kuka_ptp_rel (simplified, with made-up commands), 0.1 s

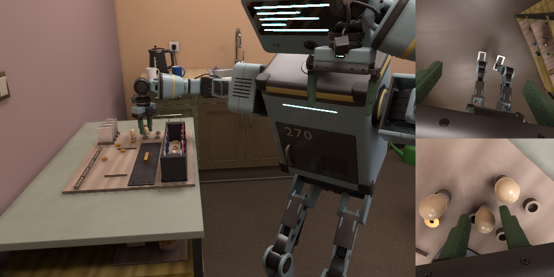R joints -45 61 82 78 81 -95 47, 151 -781 49, 0 0 -100, -100 -4 0, 40. L joints 145 35 -72 103 122 -115 78, 401 161 353, 0 0 -100, 0 -100 0, 110. Torso joints 388. Base. Camera 1127 391 546, -73 -60 -34, -63 78 -3

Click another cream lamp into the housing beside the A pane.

R: GRIP(0.0)
